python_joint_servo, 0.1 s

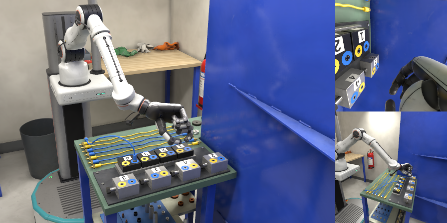R joints -8 48 86 -60 -48 -8, 853 251 154, 84 14 -52, -14 99 4, 2, tips 24 50 154, 27 86 157, 9 61 97, -14 57 85, -30 57 77. Torso joints 590. Base. Camera 1834 -302 787, -82 40 -41, 43 90 2
arm.servo_j([-0.134, 0.846, 1.501, -1.051, -0.833, -0.136])
arm.gripper.move(0.002)
arm.move_thumb(0.024, 0.050, 0.154)
arm.move_index(0.027, 0.086, 0.157)
arm.move_middle(0.009, 0.061, 0.097)
arm.move_ring(-0.014, 0.057, 0.085)
arm.move_little(-0.030, 0.057, 0.077)
torso.move(0.590)
base.move(0.000, 0.000, 0.000)

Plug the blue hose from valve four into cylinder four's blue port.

arm.servo_j([-0.106, 0.721, 1.591, -1.225, -0.905, 0.123])
arm.gripper.move(0.016)
arm.move_thumb(0.024, 0.041, 0.155)
arm.move_index(0.025, 0.094, 0.157)
arm.move_middle(0.009, 0.062, 0.106)
arm.move_ring(-0.014, 0.058, 0.088)
arm.move_little(-0.029, 0.056, 0.083)
